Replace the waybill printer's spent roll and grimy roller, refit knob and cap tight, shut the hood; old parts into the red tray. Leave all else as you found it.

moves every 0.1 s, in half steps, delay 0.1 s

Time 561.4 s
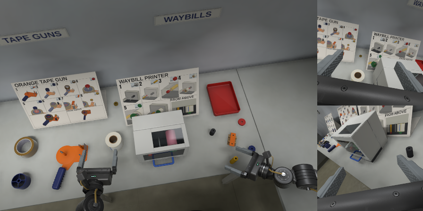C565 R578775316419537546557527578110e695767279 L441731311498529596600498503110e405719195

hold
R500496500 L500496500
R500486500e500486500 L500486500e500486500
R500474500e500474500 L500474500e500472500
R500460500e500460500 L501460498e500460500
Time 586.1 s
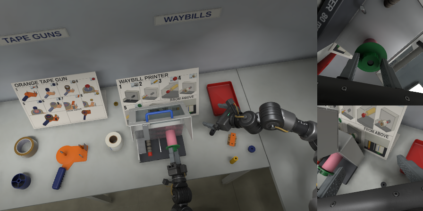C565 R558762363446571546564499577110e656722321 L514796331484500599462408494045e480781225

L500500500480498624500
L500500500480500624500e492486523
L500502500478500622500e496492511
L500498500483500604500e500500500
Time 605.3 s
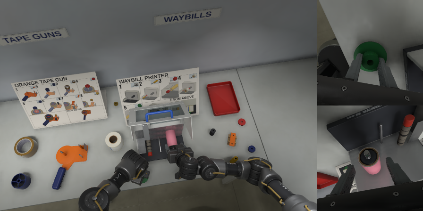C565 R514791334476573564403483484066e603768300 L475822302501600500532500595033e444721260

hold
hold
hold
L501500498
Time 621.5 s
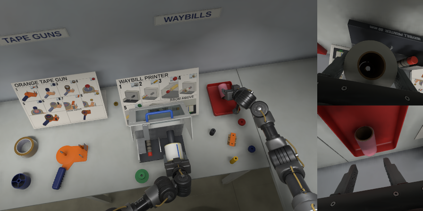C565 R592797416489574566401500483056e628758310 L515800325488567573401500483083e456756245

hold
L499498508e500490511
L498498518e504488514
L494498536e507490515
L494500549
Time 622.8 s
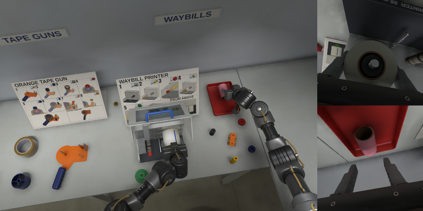C565 R592797416489574566401500483056e628758310 L512800343488567573401500483083e461752253

hold
hold
hold
hold
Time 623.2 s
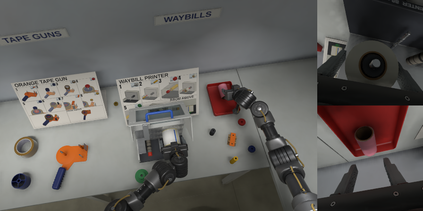C565 R592797416489574566401500483056e628758310 L512800343488567573401500483100e462752253

hold
hold
hold
L499500497
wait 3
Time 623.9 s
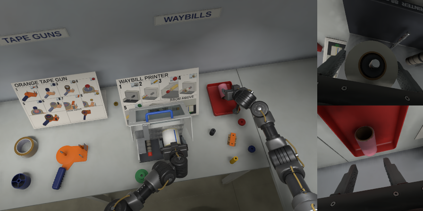C565 R592797416489574566401500483056e628758310 L512800343488567573401500483100e461752253

L501496492
L502492482
L504486463
L507480450e481512481
L509480444e485516478
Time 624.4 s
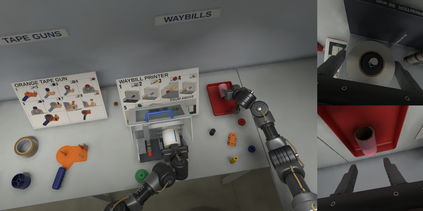C565 R592797416489574566401500483056e628758310 L513798339488567573401500483100e460753251

L505480449500502500460e488522473
L494488451498504499460
L478494454497508497460
L452506456495510496460
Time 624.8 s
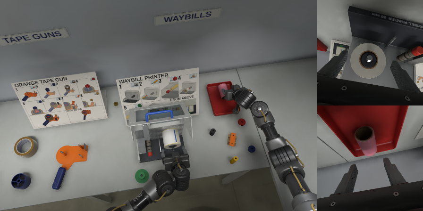C565 R592797416489574566401500483056e628758310 L513795328489567573401500485085e457757245

L430514458497510497466
L411522464500504500500
L406526473502496501500
L417528488503490503500
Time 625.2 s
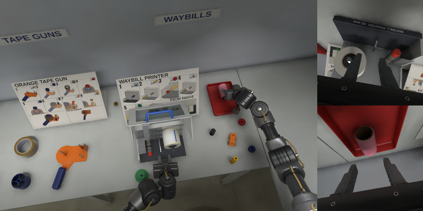C565 R592797416489574566401500483056e628758310 L501797320494569572400502490036e445759233

L437530499503488503500e461472484
L461524508503492503500
L480516508
L494506506
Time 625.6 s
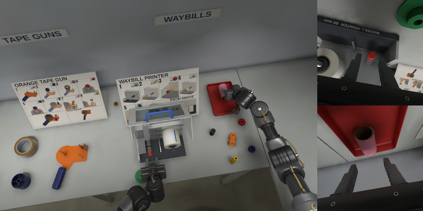C565 R592797416489574566401500483056e628758310 L487803319488567573401500484036e436753229

L497502501500498500500
hold
hold
hold
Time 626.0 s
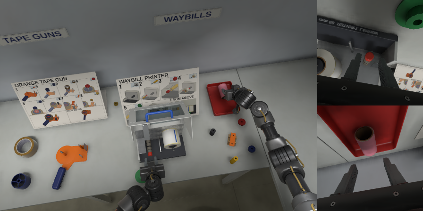C565 R592797416489574566401500483056e628758310 L486804320487567573401500483036e436753229

hold
hold
L502500501
hold
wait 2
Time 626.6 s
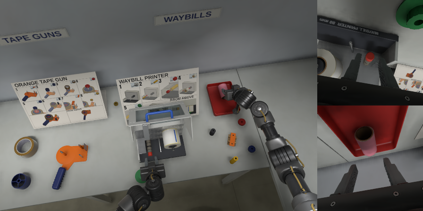C565 R592797416489574566401500483056e628758310 L486804320487567573401500483036e436753230

L499504504
L499508508
L498514516
L496520522
L496520524
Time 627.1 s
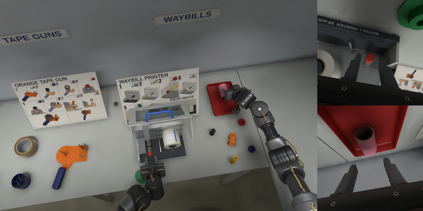C565 R592797416489574566401500483056e628758310 L486805322487567573401500483036e437753231

L497518520
L497512514
L497508508
hold
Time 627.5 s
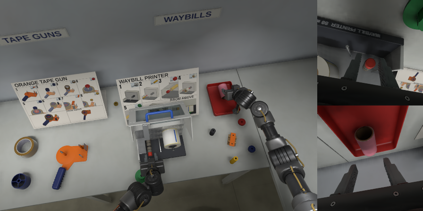C565 R592797416489574566401500483056e628758310 L485809326487567573401500483036e439754233

hold
hold
L500500500500500500464
hold
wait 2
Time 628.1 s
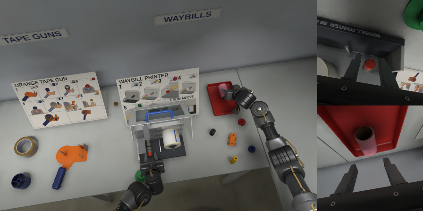C565 R592797416489574566401500483056e628758310 L485809326487567573401500483032e439754233

hold
hold
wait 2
R494502487500498500497 L503500497
R486506474501498498500 L504500495
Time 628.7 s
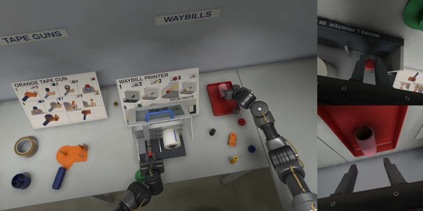C565 R592797416489574566401500483056e628758310 L485809326487567573402500483020e439754233

R471510450499496496500 L505500487
R457512430499496496497 L505500479
R444512412500496494500 L505498474
R436514404500496494497 L502498475e488496492
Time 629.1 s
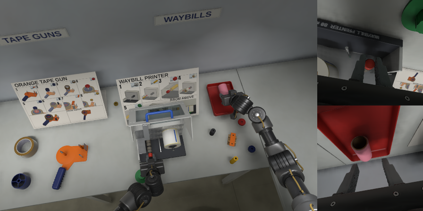C565 R586799407489575566402502481049e629764304 L485809325487567573402500483020e438754232

R433514400500494494500 L493492472498500499500e482492485
R434514403500494494497 L479482469
R433512400501496492500 L458472464497500497500
R433512400501496492497 L437466461495502496500
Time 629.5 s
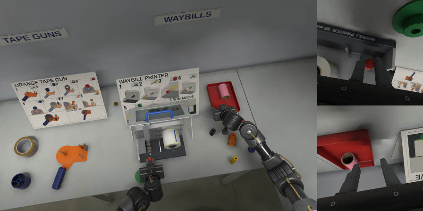C565 R573802388490575566403507477043e630771295 L484808319487567573401500483020e435753228

R433510400501496492500 L416464468494504494500e445468445
R433514402500496494497 L402470478496504494500e441454450
R434514405501496496500 L394478488496506492500
R432514404501496496497 L394482495498508493500
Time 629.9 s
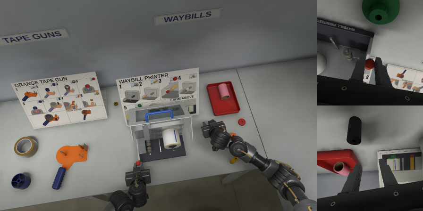C565 R560804367492575566404512475037e631772294 L469801312491570571401503485020e424747217

R430514403501496496500 L400486495498508493500
R427514405 L415488496500508494500
R425514410503498499500 L437492497501506496500
R418512414504498499500 L460494501501504498500
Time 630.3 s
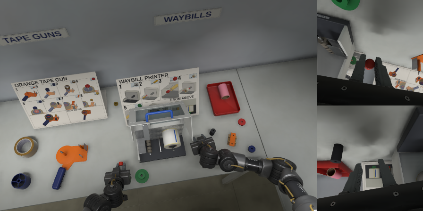C565 R546807348493574567405515473034e627768300 L449798311499571570401508490020e416738208

R413510421504498499500 L483498500
R407508427506498502500 L494500500
R401502438508500503500
R395494448509502503500
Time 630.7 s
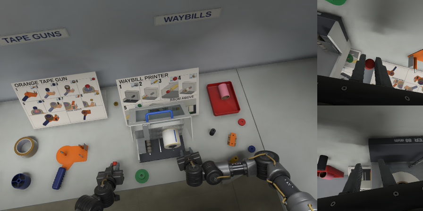C565 R528809331492571570405516473034e609764305 L443797311501571571401509492020e414737206

R391488460512506502500
R388484469512506502500
R388478482512506502500
R391476489512506502500
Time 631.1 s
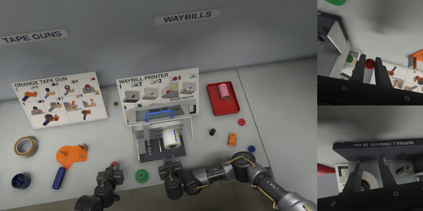C565 R506808323493565576404516477034e584760302 L443797311501571571401509492020e414737206

R411482501512506502500
R431490510508504501500
R461500514504502499500
R482506515
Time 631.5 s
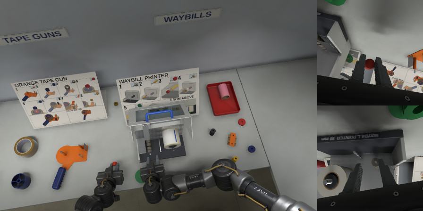C565 R487804322496559581403517483034e564755292 L443797311501571571401509492020e414737206

R496506511502500501500
R501502504
hold
hold
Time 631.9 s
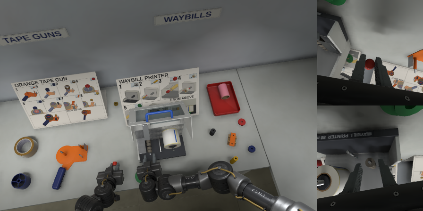C565 R485805324497558582403518484034e561754290 L443797311501571571401509492020e414737206

R501504504
R500508511
R502512520
R501514526
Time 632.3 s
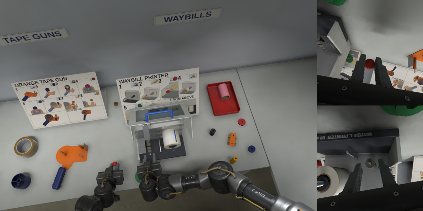C565 R485806325496558582403518483034e561754290 L443797311501571571401509492020e414737206

R501516526
R500516523
R498512516
R500506511
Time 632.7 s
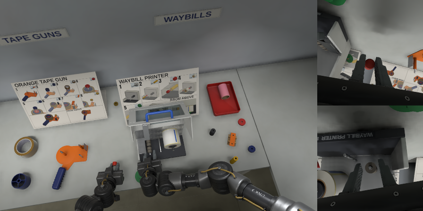C565 R485809330497558582403518483034e561754290 L443797311501571571401509492020e414737206

hold
hold
R500500500
R500500500498500499465
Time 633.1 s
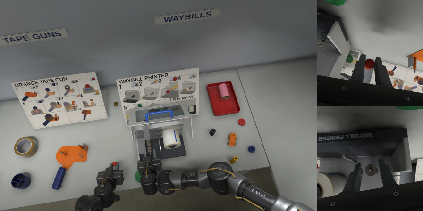C565 R485809331496558582403518483034e561754290 L443797311501571571401509492020e414737206

hold
hold
hold
hold
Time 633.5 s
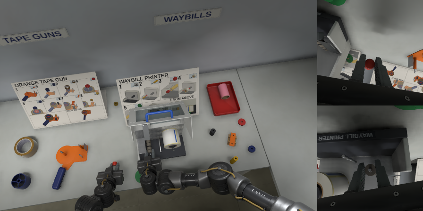C565 R485809331497558581403518483021e561754290 L443797311501571571401509492020e414737206

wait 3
R501500496
R503500492
R505500479
R507500467
R509500450
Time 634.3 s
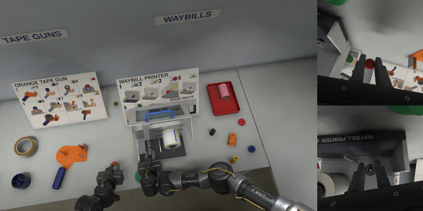C565 R485809329496558581403518483021e561754290 L443797311501571571401509492020e414737206

R511500438
R512500430
R512500430500500500500
R511500438
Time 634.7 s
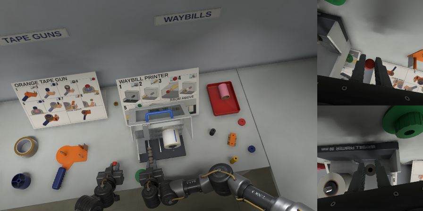C565 R488809316496558581403518483021e562756289 L443797311501571571401509492020e414737206

R512500447
R521502463
R536502475497498501500
R562506488495494502500
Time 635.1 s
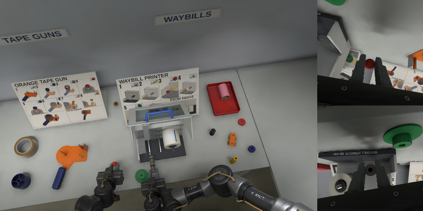C565 R491810306496558581403517483021e563758288 L443797311501571571401509492020e414737206

R586506496492492504500
R607508510492494504500e603510564
R614504521492494506500
R613502535492496504500
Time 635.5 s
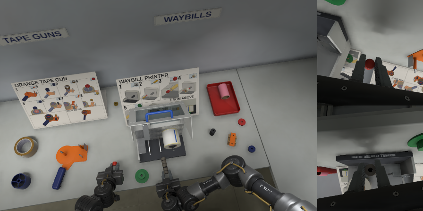C565 R509811306490562578404513477021e578760298 L443797311501571571401509492020e414737206

R605496550492498504500
R598492564493500502500
R592490577493500502500
R584488587495502502500
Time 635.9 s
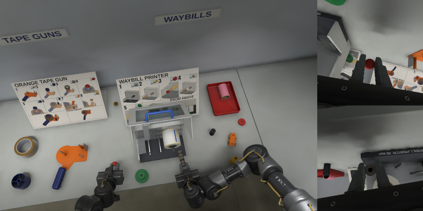C565 R530810316487566574404510474021e602758309 L443797311501571571401509492020e414737206

R575486594
R567484598
R562484600500500500500
R557486605500498500500
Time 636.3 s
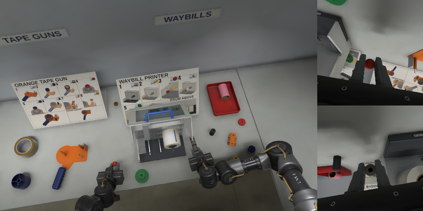C565 R545807335487568572404508475021e624755313 L443797311501571571401509492020e414737206

R556488606502496501500
R555488608503494499500
R555490610504494499500
R555494608503492499500
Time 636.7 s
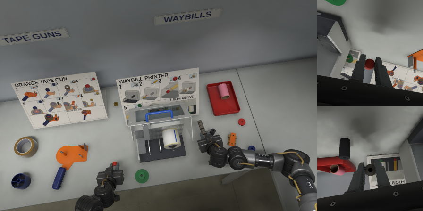C565 R556805357485568572404509472021e639760305 L443797311501571571401509492020e414737206

R555496608504490501500
R556502607501488503500
R555506604501488503500e521470520
R552510605501488504500
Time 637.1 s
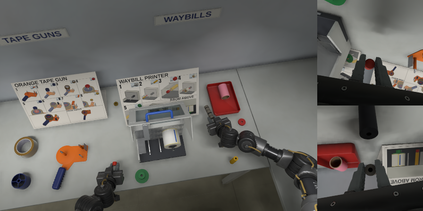C565 R568805379480566572407509466021e646760303 L443797311501571571401509492020e414737206

R550514605498488506500
R545522601495490507500
R539526594495494509500
R529538574495496507500
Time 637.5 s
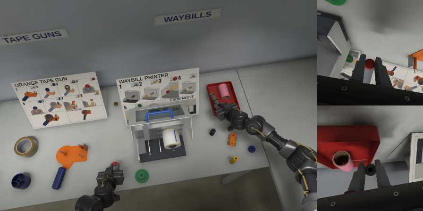C565 R578808400472567569409505459021e646754308 L443797311501571571401509492020e414737206

R519548553496498505500
R507552528497500503500
R502548511
R498534499
